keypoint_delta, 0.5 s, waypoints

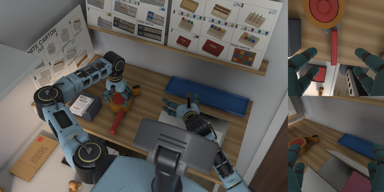R 140 891 786, -16 39 91, 98 0 18, 112, tips 19 -66 131, 19 66 131, -19 66 131, -19 -66 131. L -124 971 872, 0 100 0, 97 0 -26, 61, tips 18 39 131, 19 -39 131, -19 -39 131, -19 39 131. Base. Camera 1993, -1 74 68, 100 1 0

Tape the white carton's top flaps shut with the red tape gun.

R505524500500502499500502501t500499500i500500500m500500500r500500500 L500580500483500504517500496t500490500i500509500m500509500r500491500 B500500500
